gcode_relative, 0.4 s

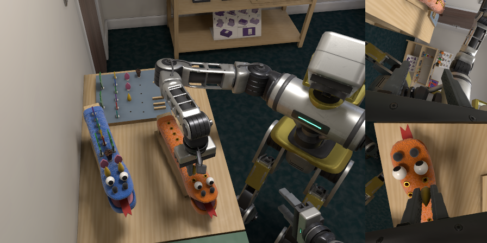R 406 -207 197, 0 0 -100, 88 -48 0, 16. L 328 57 203, -44 -84 -31, -15 -27 95, 56. Base. Camera 887 134 1107, -51 -41 -76, -63 78 1

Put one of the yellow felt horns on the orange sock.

T1 G91 G1 X0.3 Y2.7 Z0.5 A0.0 B0.0 C0.0 S0.0
